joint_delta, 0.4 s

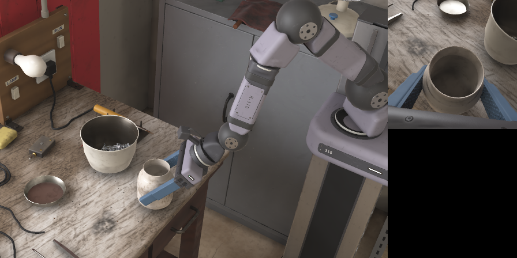R joints 42 43 124 -149 32 -9, 389 -390 60, 30 -62 -72, -91 -42 0, 86. Torso joints 735. Camera 1254 160 1066, -70 -36 -62, -51 85 9

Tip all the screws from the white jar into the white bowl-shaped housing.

R496539487486522522491
